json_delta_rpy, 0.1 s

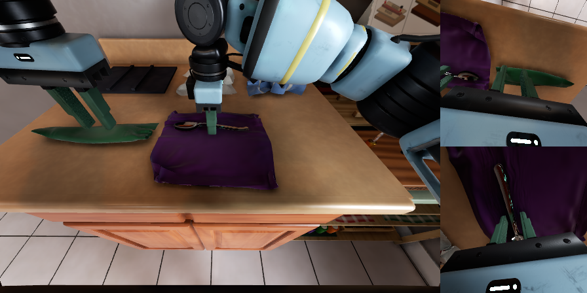R 520 20 919, 0 0 -100, -100 2 0, 28. L 439 215 996, 1 3 -100, 5 100 3, 29. Base. Head 0 49. Camera 236 0 1158, 66 0 -75, 0 -100 0

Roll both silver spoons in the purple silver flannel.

{"right": {"position": {"x": -0.1, "y": -0.4, "z": 4.0}}, "left": {"position": {"x": 4.2, "y": -4.0, "z": -1.0}, "rotation": {"roll": 0.0, "pitch": 0.0, "yaw": -2.7}}}
